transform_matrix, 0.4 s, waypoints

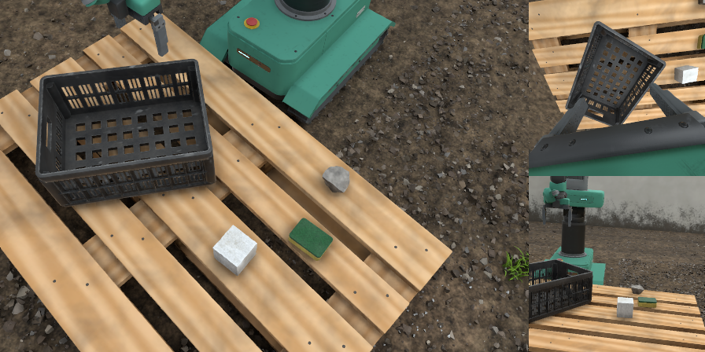R 625 -11 541, 0 0 -100, 0 100 0, 110. Camera 1031 588 1217, -40 -26 -88, -61 79 4
matrix: -1.000 0.000 -0.001 0.625 0.000 1.000 0.000 -0.011 0.001 0.000 -1.000 0.541; gripper: 0.110

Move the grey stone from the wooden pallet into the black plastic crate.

matrix: -1.000 0.000 -0.001 0.618 0.000 1.000 0.000 0.004 0.001 0.000 -1.000 0.535
